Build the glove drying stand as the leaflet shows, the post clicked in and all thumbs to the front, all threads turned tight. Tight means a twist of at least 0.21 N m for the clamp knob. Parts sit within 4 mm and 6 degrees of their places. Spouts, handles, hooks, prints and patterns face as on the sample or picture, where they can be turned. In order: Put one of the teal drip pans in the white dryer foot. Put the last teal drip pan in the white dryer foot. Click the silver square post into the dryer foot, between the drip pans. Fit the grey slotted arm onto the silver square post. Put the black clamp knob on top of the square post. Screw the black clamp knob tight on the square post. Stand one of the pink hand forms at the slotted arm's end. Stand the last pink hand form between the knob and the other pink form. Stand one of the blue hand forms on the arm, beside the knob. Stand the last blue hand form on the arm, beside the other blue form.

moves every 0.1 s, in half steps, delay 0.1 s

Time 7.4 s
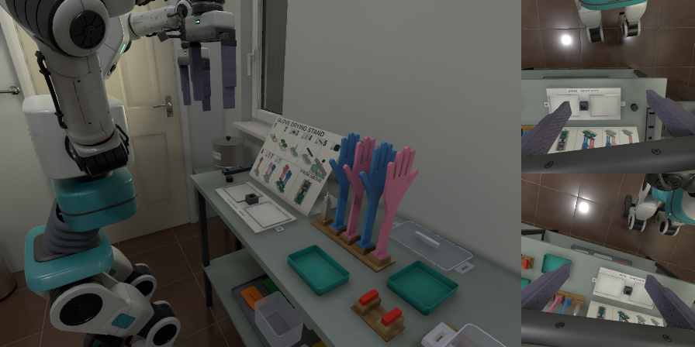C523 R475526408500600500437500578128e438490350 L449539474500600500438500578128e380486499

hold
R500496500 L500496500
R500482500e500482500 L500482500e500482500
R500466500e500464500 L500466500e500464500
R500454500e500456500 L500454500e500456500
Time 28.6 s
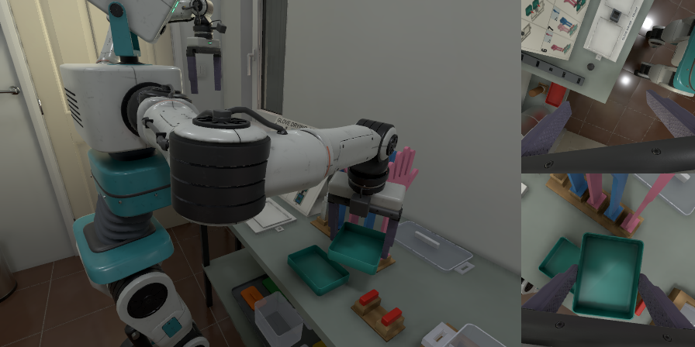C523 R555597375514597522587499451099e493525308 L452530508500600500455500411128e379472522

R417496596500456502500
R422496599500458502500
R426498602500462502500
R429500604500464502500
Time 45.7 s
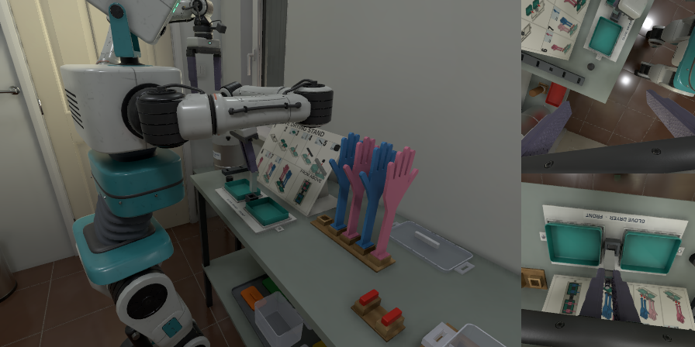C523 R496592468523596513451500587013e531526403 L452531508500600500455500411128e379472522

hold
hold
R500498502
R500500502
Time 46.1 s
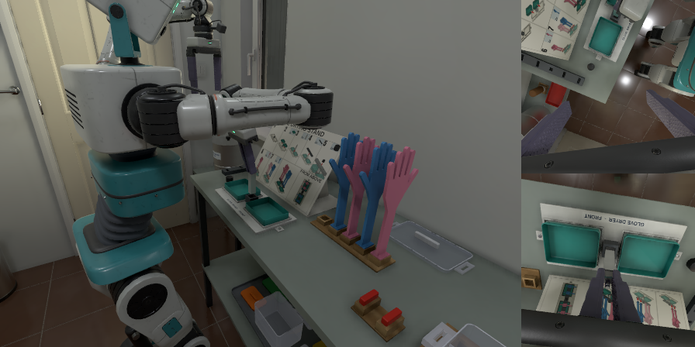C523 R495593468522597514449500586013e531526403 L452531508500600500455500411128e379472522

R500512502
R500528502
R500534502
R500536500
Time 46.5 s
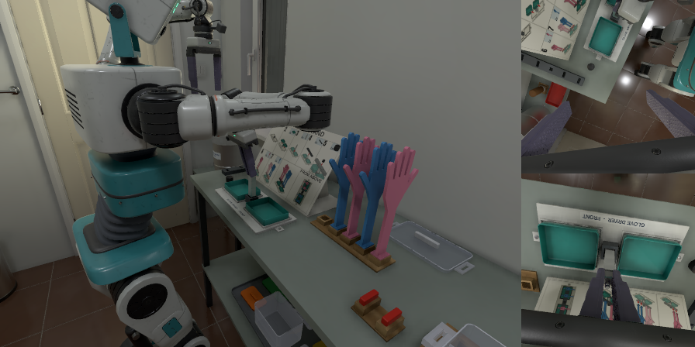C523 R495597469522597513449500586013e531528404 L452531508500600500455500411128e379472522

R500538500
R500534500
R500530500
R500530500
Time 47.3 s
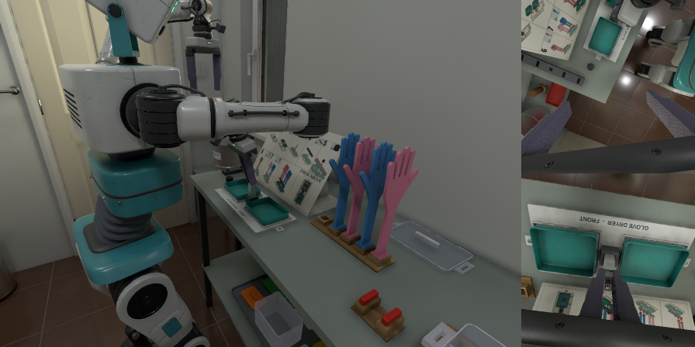C523 R495604468524596514449500586013e530532404 L452530508500600500455500411128e379472522

R500522502
R500514502
R500504502
R500498502
R500496502
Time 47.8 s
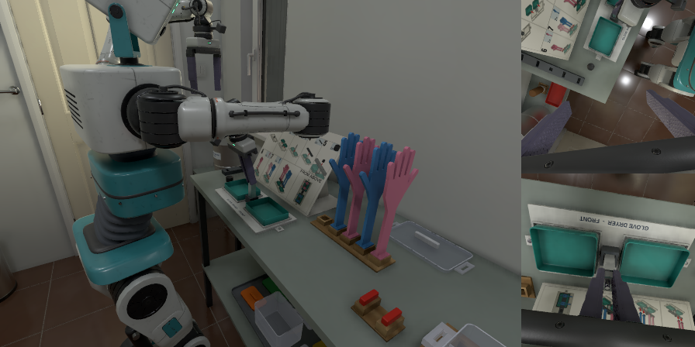C523 R495604468523596514449500586013e530532404 L452531508500600500455500411128e379472522

hold
hold
hold
R500500500500500500500
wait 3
R500500500500500500525
hold
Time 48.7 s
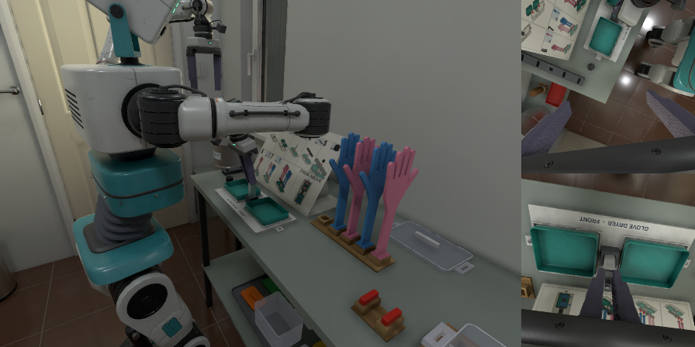C523 R495604468523596514449500586013e531532404 L452530508500600500455500411128e379472522

hold
hold
L500502500500500500496
R498484498 L506512507500494498500
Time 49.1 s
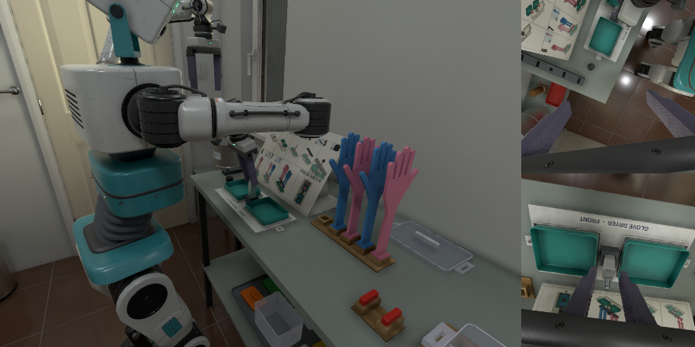C523 R495604468523596514449500586038e531532404 L452530508500600500455500411128e379472522

R493464497 L514526517499488496488
R491456496 L523550530497480497500
R490456494498500502500 L532570542497474495492e511536532
R497462484 L536584553498470492500e513544538
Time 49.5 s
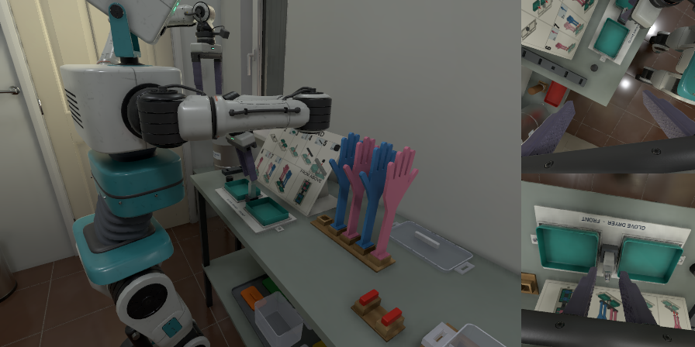C523 R494597468523596514449500586038e531529404 L455536512502600499463500407116e380474524

R505468474497498505500 L535592558498470492492
R516464453495498507500 L534594560498472492500
R528454430495498507500 L534594560500472492492e514552536
R535446416493496508500 L534594560500470492500
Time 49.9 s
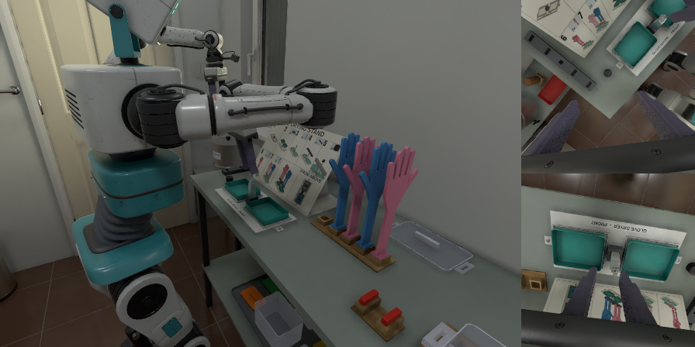C523 R496588460519598512448500585038e534523392 L464559526508600498488499401092e384487534

R537444408494496510500 L534594560500470490491e515558531
R536442406492496512500 L536594560502470489500e518558527
R534442404490494512500 L537596557502468489490e525550519
R531446409488494513500 L541594554504466491500e529554518
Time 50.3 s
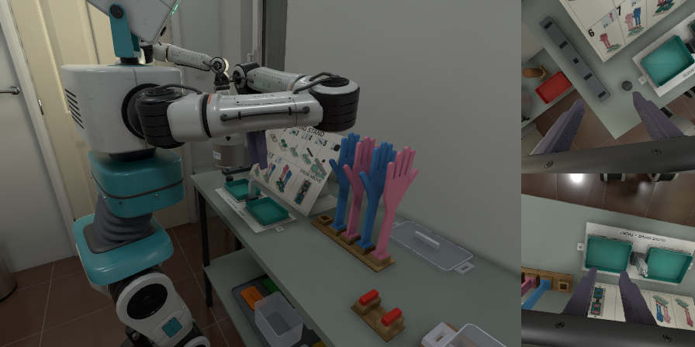C523 R503576442512599509445499584038e535521373 L470577537514599500508499400083e387496539

R527452416487494515500 L545594554504464491493e536558517
R518466434488494513500 L549594553504464489500e545550508
R512478454492496510500 L552592550504466489500
R507490474493498506500 L553586544504470491500e551556499
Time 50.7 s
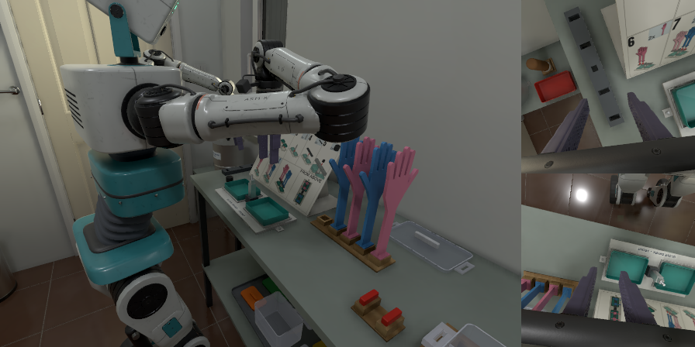C523 R508566424502600502441499581038e531519355 L480599549519598506534500406066e396508542

L549578536505476493500e547564498
R502500500 L539560528503484495500e539546493
L529540518503490497500e529528492
L518518508e517514494
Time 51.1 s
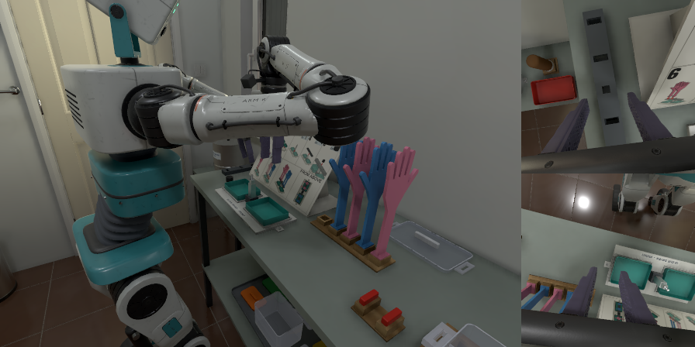C523 R509565421499600499441500580038e531520353 L490617558521597512551500414066e408522541

L507506503
L500500502500500498500
hold
hold
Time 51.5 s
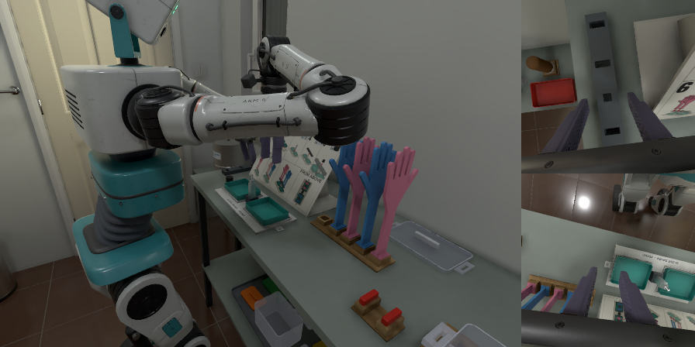C523 R509565421499600499441500581038e531520353 L491618559522597513552500415066e408522541

L502510502
L505524505
L507532505
L507528503
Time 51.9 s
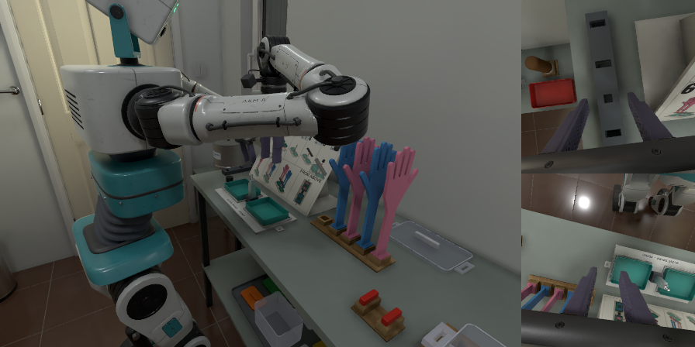C523 R509565421499600499441500581038e531520353 L492621559522597513552500415066e409524541

L502518502
L502506502
hold
L500500500500500500460
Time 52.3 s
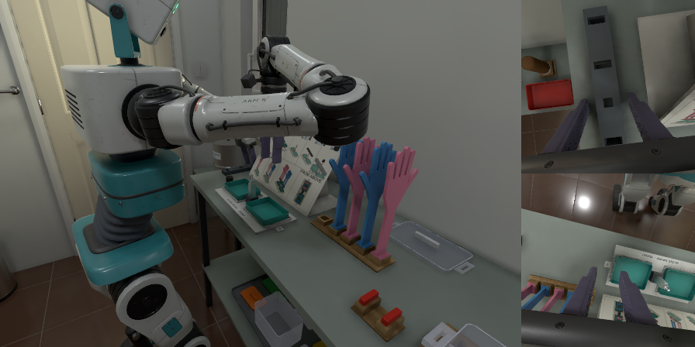C523 R509565421499600499441500581038e531520353 L493625560522597513552499415066e411527540

L500500500500500500460
L500500500500500500460
L500500500500500500460
L500500500500500500490
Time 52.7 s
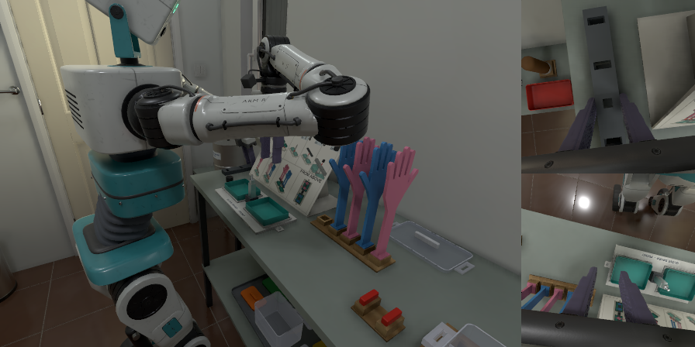C523 R509565421499600499441500581038e531520353 L493625560522597513552499415039e411527540

L500500500500500500490
L500500500500500500490
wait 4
L498484498
L495466497
L482444494
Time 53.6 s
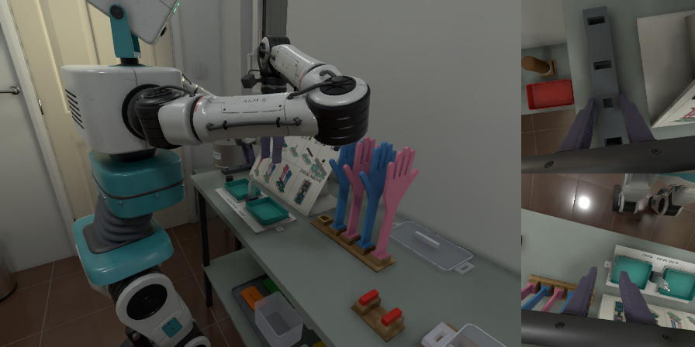C523 R509565421499600499441500581038e531520353 L492622559522597513552499415039e410525540

L462430488500502500500
L442420478500504500500
L428414469500506500500e417440512
L423414460500510500500e411442505
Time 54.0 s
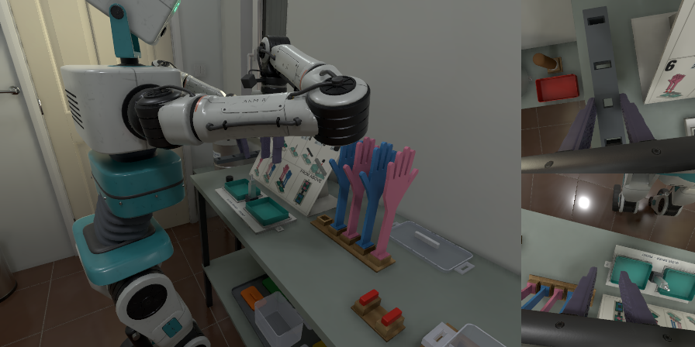C523 R509565421499600499441500581038e531520353 L481605555523596513550500413039e395513544

L425420449498514502500e414458501
L433430437498520502500e421472497
L447438426498528502500
L465454416500536502500
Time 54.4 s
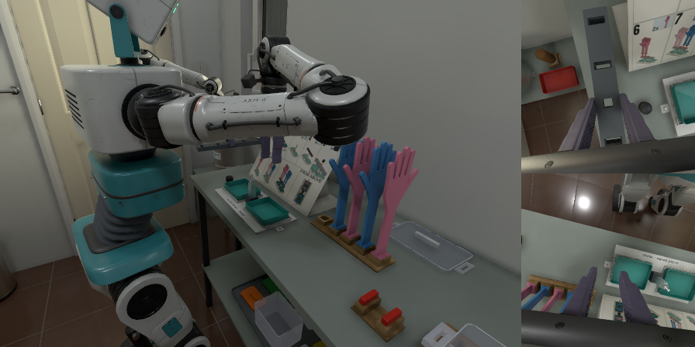C523 R509565421499600499441500581038e531520353 L468591544525596510539500408039e380507543

L486470407500542502500
R500500500 L510486399498550502500
L530496395498554500500e548486495
L541506397498554500500e566488494
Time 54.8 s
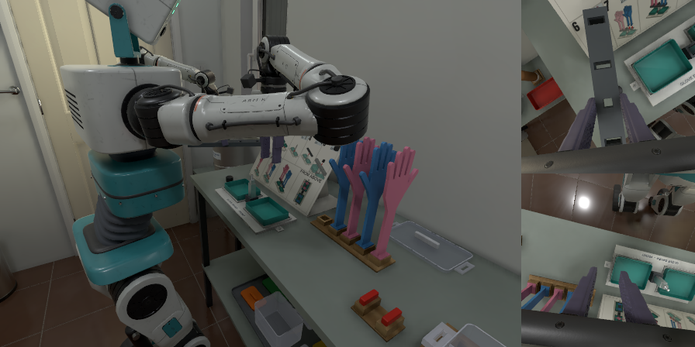C523 R509565421499600499441500581038e531520353 L467585520526597500500500400039e381503542

L547510399500554500500e576496493
L552512402500552500500e587498487
L556512403500552498500e588504482
L557510405500552498500e587510479
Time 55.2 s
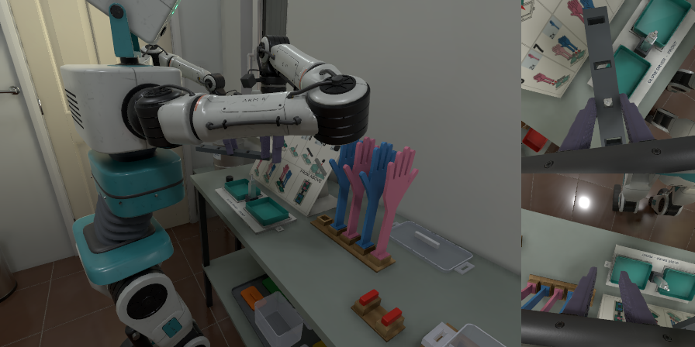C523 R509565421499600499441500581038e531519353 L479588498523597491460501408039e400502539

L555510408500552500500e590514472
L555508408498552500500e587516466
L551506409498552498500
L542504421500546498500
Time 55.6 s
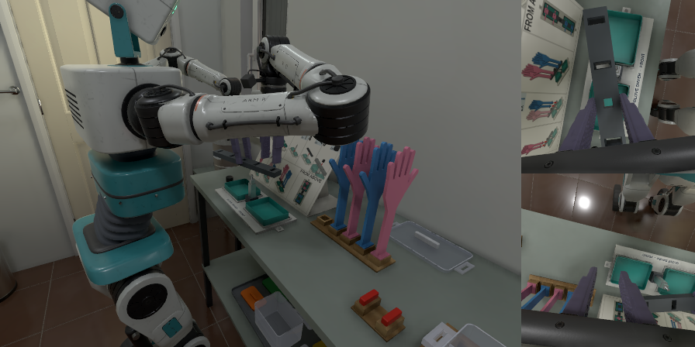C523 R509565421499600499441500581038e531519353 L491590477517597482427500431039e420506532

L532504440500538498500
L518506463500526498500
L507508484500514498500
L501506496
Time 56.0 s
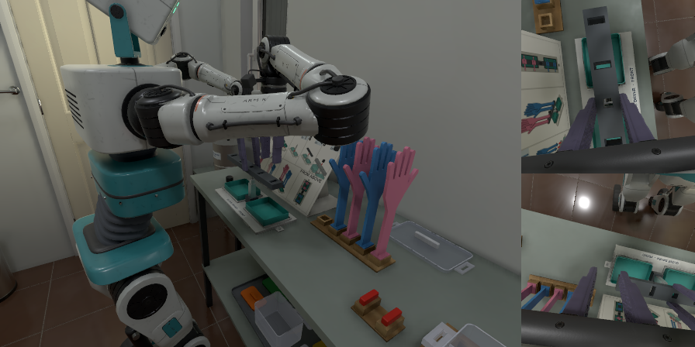C523 R509565421499600499441500581038e531519353 L495592468513597479414500448039e428510527

hold
hold
hold
L500514502
L502528502498500500500
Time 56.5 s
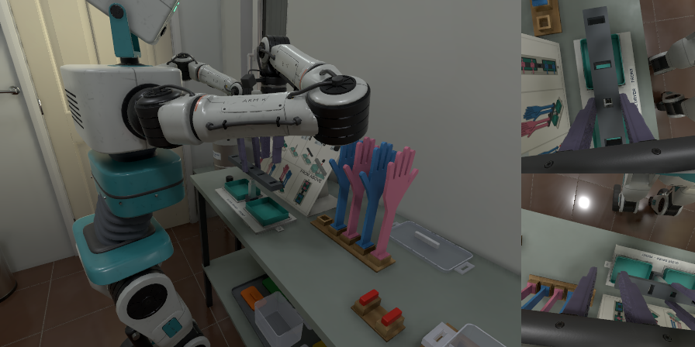C523 R509565421499600499441500581038e531519353 L495592468514597478414500448039e428510527

L500534502
L500532502
L500530498
L500524500
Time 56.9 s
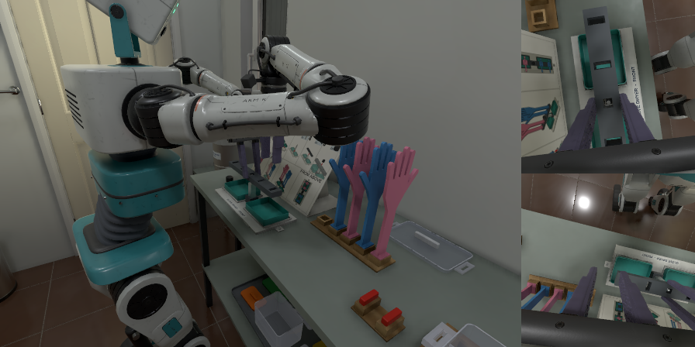C523 R509565421499600499441500581038e531520353 L495599468513597477414500448039e429514527

L500514500
hold
L500500500
hold
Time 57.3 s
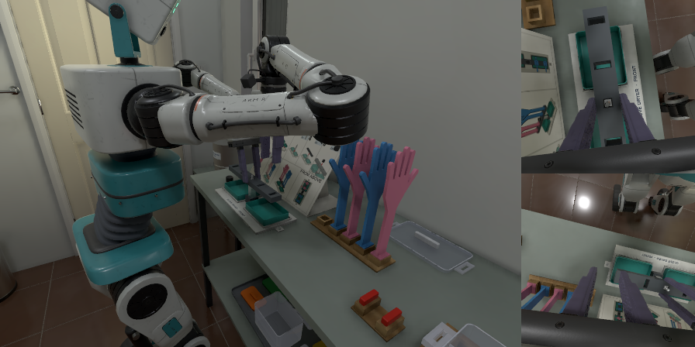C523 R509565421499600499441500581038e531519353 L495602468513597478414500448039e429516527

L500502500500500500523
hold
hold
hold
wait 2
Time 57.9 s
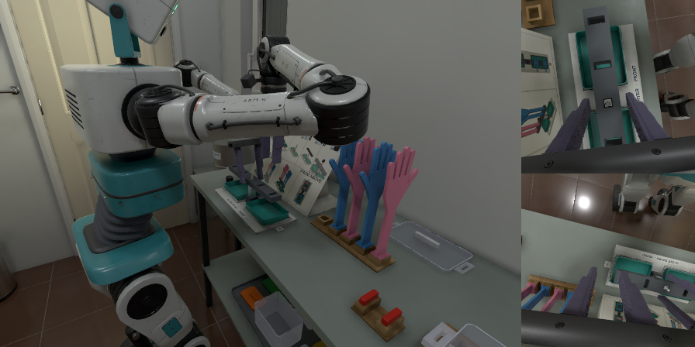C523 R509565421499600499441500581038e531520353 L495603468513597478414500448062e429516527

L500496500
L497480505
L496464509
L494460510
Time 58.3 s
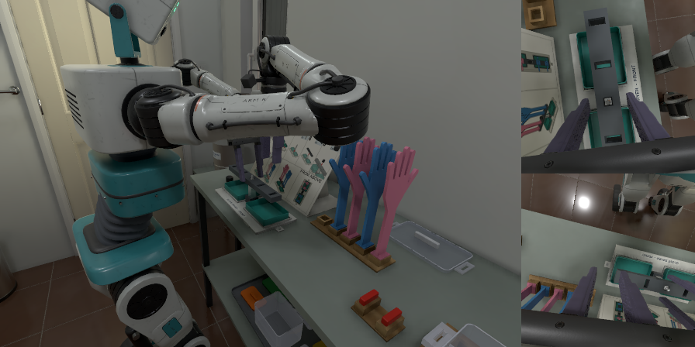C523 R509565421499600499441500581038e531520353 L495600469513597478414500448062e429515528

L494464511e485476505
L487470525
L479474544
L464476567500500502500
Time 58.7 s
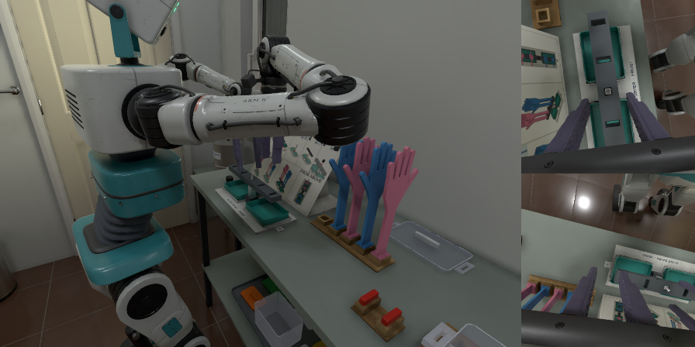C523 R509565421499600499441500581038e531520353 L493592473513597478414500448062e425510530

L452480590503498503500
L446490600505494503500
L443504603507492505500e421498534
L442522599510490506500e434502525
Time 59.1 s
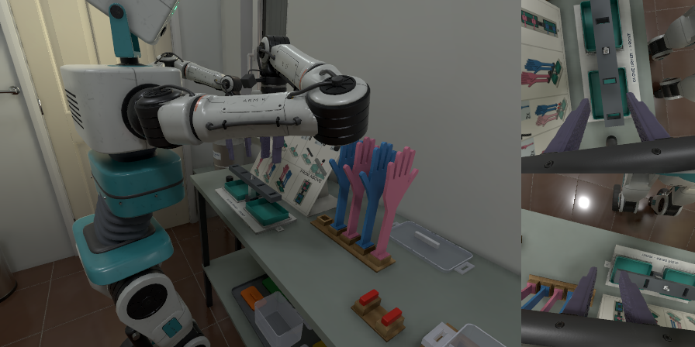C523 R509565421499600499441500581038e531520353 L482589493513597480416500446062e410510538

L445540594512486510500e449506518
L455562582513482512500e474512510
L468578569515480511500e497518505
L481588553515480513500
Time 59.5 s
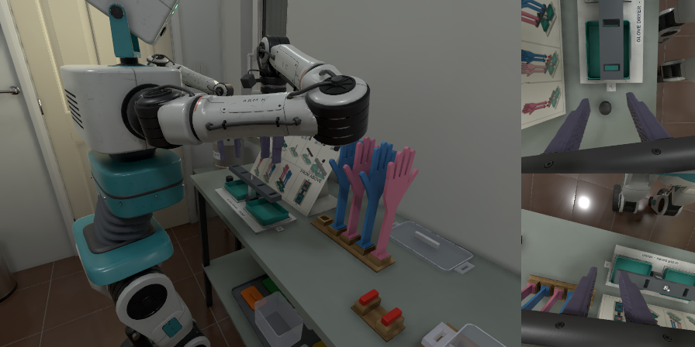C523 R509565421499600499441500581038e531520353 L471602514507599491424500435062e398512543

L488586539513482513500
L495566526510486510500
L499544515507490505500
L499522506
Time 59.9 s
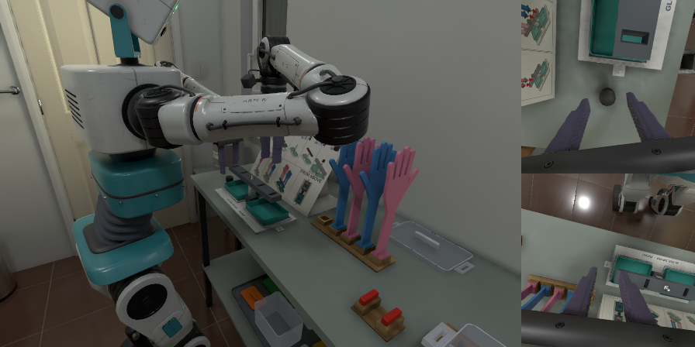C523 R509565421499600499441500581038e531520353 L469617520500600499432499427062e404518542

hold
hold
hold
L500516500502500500500
L500532500
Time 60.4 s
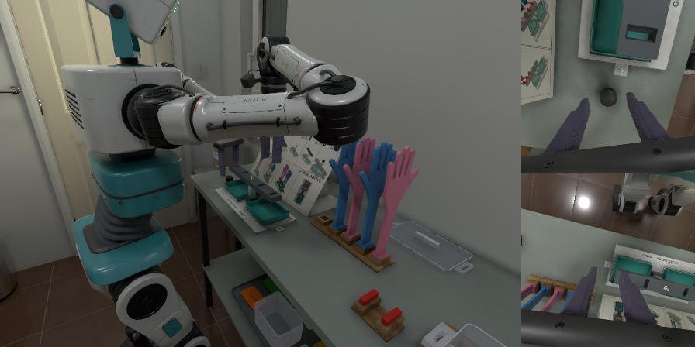C523 R509565421499600499441500581038e531520353 L469618521500600500432500427062e404518542

L500536498
L502530500
L500518500
L500506500500500500500
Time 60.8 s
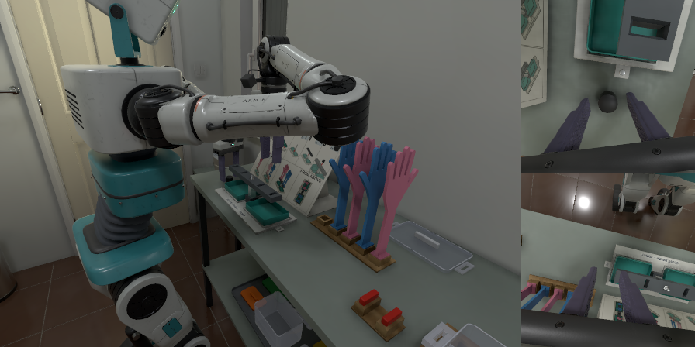C523 R509565421499600499441500581038e531520353 L469625521500600500432500427062e406522542

hold
L500500500500500500460
L500500500500500500460
L500500500500500500460
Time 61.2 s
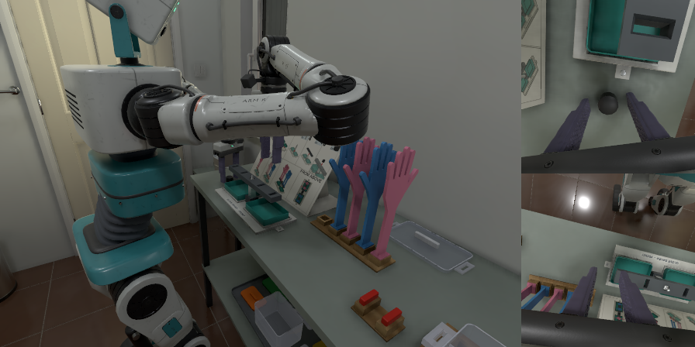C523 R509565421499600499441500581038e531520353 L469626521500600500432500427062e406522542

L500500500500500500460
L500500500500500500467
hold
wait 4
L500478500
